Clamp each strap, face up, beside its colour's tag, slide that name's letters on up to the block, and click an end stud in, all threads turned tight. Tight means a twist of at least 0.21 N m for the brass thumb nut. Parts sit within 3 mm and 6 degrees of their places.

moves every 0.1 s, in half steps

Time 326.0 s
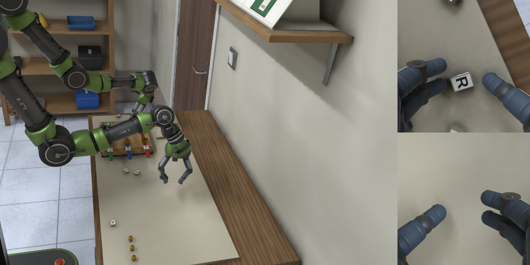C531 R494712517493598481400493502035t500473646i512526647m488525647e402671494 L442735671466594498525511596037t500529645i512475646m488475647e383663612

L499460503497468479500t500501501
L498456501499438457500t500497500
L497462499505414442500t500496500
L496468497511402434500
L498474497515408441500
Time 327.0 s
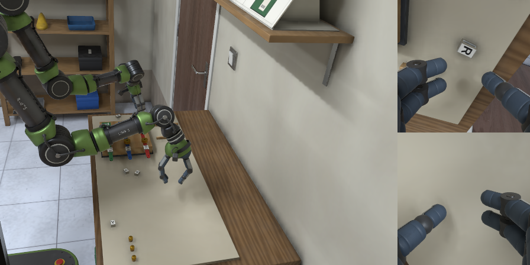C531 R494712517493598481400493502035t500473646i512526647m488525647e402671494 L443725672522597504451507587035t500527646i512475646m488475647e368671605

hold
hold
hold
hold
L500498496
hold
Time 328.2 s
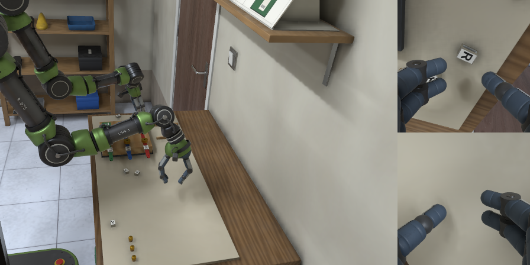C531 R494712517493598481400493502035t500473646i512526647m488525647e402671494 L443729671522597503453508588035t500527646i512475646m488475647e368672605

L496544497
L496532497
L499518498
hold
hold
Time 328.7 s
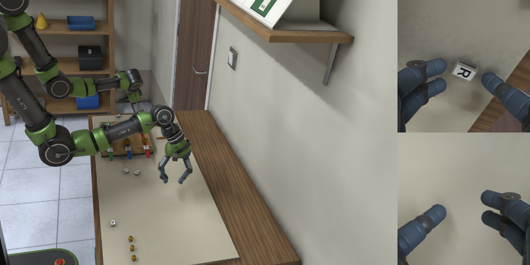C531 R494712517493598481400493502035t500473646i512526647m488525647e402671494 L443736671522598503454507588035t500527646i512475646m488475647e368671605

hold
Lt500499500
hold
Lt500491500i500508500m500505500
Lt500489500i500510500
Lt500494500i500505500m500505500
Lt500495500i500505500m500505500
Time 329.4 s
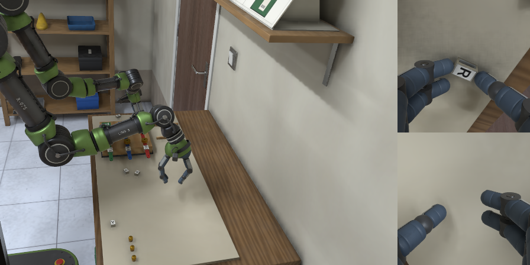C531 R494712517493598481400493502035t500473646i512526647m488525647e402671494 L443736671522598504454507588022t500519646i512482646m488479647e368671605

Lm500505500
Lt500497499i500501500m500501500
Lt500494498i500503499m500502499
Lt500491497i500505498m500504498
L498488497500502500500t500491497i500507498m500505498
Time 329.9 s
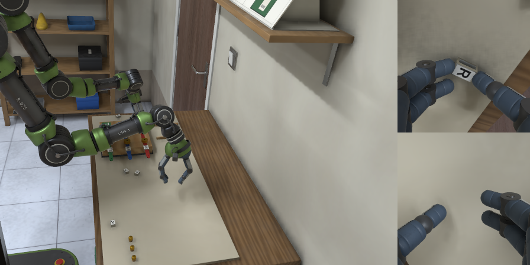C531 R494712517493598481400493502035t500473646i512526647m488525647e402671494 L443736671522598503454507588016t500517645i512483647m488484646e368671605

L498466497500504500500t500494498
L498432492500512500500t500498499i500506498m500499500
L497400483500526500500t500499500m500498501
L493394451500540500500
L490414405500552500500
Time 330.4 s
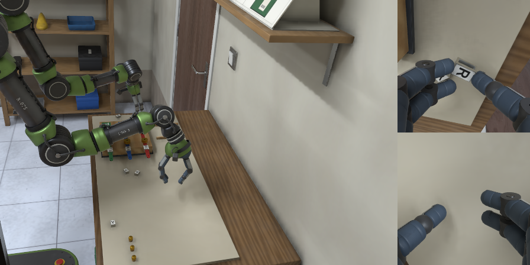C531 R494712517493598481400493502035t500473646i512526647m488525647e402671494 L443722668522598501465507593016t500517645i512482647m488485645e365673603

L485448362500556500500t500496499i500506498
L484474340500556500500t500495498i500507498m500501499
L482488332500552500500t500494498m500502499
L484496331500552500500t500493497i500508497
L484500331497550499500i500509497m500502500
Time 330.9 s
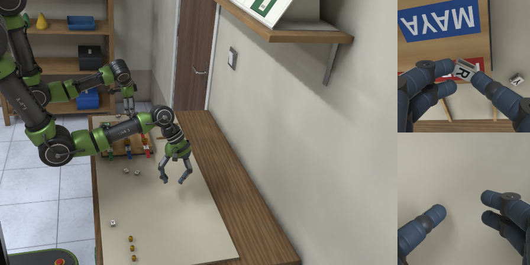C531 R494712517493598481400493502035t500473646i512526647m488525647e402671494 L440715636520598493504506600014t500516645i512482647m488486645e350677590

L484500331497552499500
L484500331497550499500i500510497
L484500331498550501500
L484500331498550501500
L484500331498550501500
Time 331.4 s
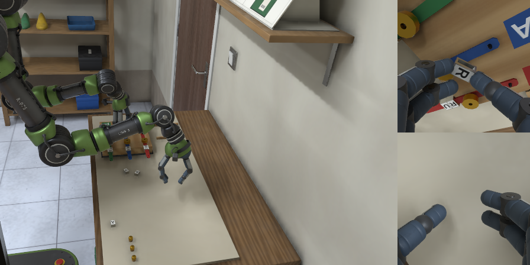C531 R494712517493598481400493502035t500473646i512526647m488525647e402671494 L437715601516598486540506592013t500515644i512482647m488488645e336678586

L484504331497552499500
L484508331497552499500
L484520340497554499500
L486534355498554501500
L490546387498548501500
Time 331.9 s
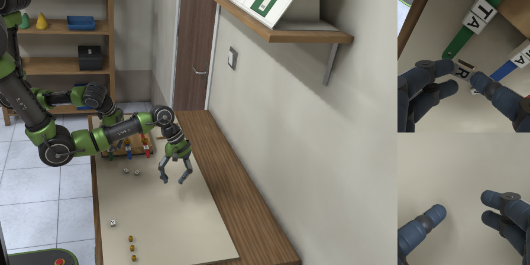C531 R494712517493598481400493502035t500473646i512526647m488525647e402671494 L433718566510598481571506570013t500515644i512482647m488488645e333677588

L493550426498536501500
L497542463497522499500
L497526486497512499500
Lt500498500i500509497m500499500
Lt500499501i500507498m500497501
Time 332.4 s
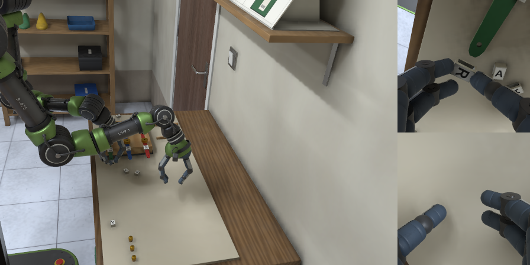C531 R494712517493598481400493502035t500473646i512526647m488525647e402671494 L432725557506598479582507556013t500515644i512482647m488488645e334677588

Lt500499500
Li500506498
Li500505498
hold
hold
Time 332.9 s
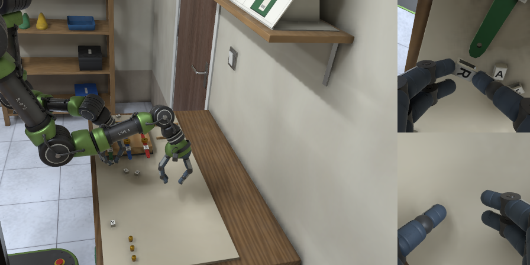C531 R494712517493598481400493502035t500473646i512526647m488525647e402671494 L432726557506598479582507556016t500517646i512483646m488485646e334677588

hold
L500498500
hold
hold
L498500501
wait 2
L495502507
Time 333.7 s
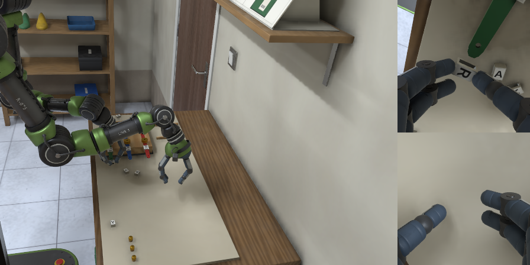C531 R494712517493598481400493502035t500473646i512526647m488525647e402671494 L433726557506598479582507556016t500517646i512483646m488485646e334677588

L493504513
L493506520
L492506523
L490504526
L489502529
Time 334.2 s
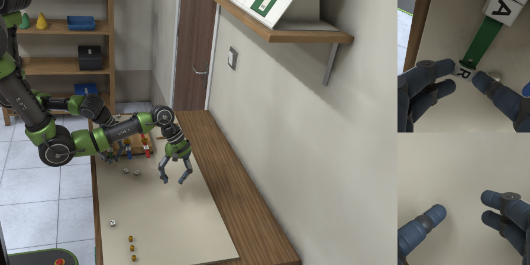C531 R494712517493598481400493502035t500473646i512526647m488525647e402671494 L431727561506598479582507556016t500517645i512483646m488485646e331677589

L488500536
L487500542t500497499
L485500547
L484500545
L488498536
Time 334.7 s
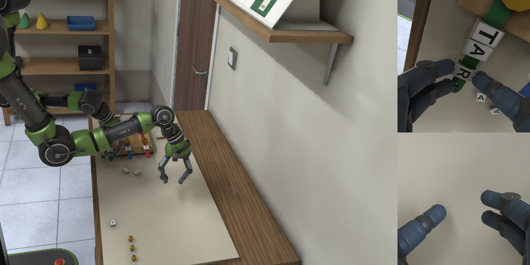C531 R494712517493598481400493502035t500473646i512526647m488525647e402671494 L429727571506598479582507556017t500517645i512483646m488483646e327677589

L491500525t500496499i500506498m500504499
L494500515t500495498m500504498
hold
Lt500494498i500507498m500505498
Lt500494498i500508497
Lt500493498i500509497m500505499
hold
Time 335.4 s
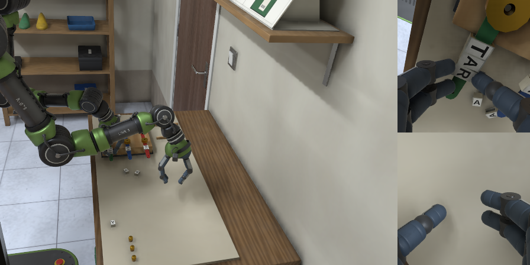C531 R494712517493598481400493502035t500473646i512526647m488525647e402671494 L428727573506598479582507556016t500517645i512483646m488484646e325676588

Lt500497499i500504499m500502499
Lt500501500i500499500m500500499
Lt500502500i500498500m500498500
Lt500503500i500497500m500497500
Lt500504500i500496500m500495501
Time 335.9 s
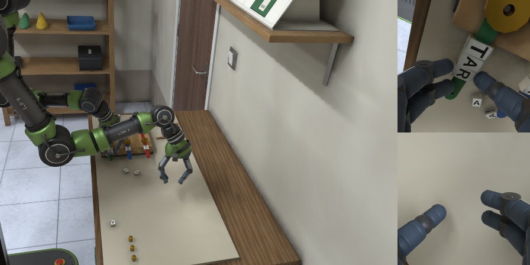C531 R494712517493598481400493502035t500473646i512526647m488525647e402671494 L428727573506598479582507556021t500519645i512481646m488483645e325676588

Lt500507500i500494500m500493501
Lt500506500m500494501
Lm500495501
Lt500502500i500498500
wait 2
Lm500499500
L499488498500494500500
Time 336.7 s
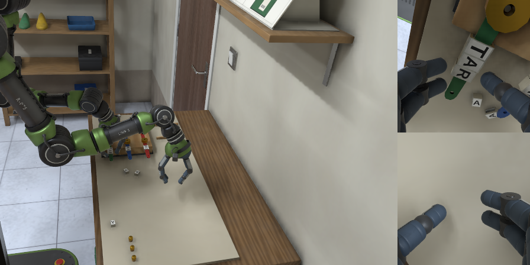C531 R494712517493598481400493502035t500473646i512526647m488525647e402671494 L428727573506598479582507556034t500526645i512475646m488475647e325676589

L503470496500484500500
L508460493500458500500
L514460488499422498500
L519472485496392497500
L524480482497374495500
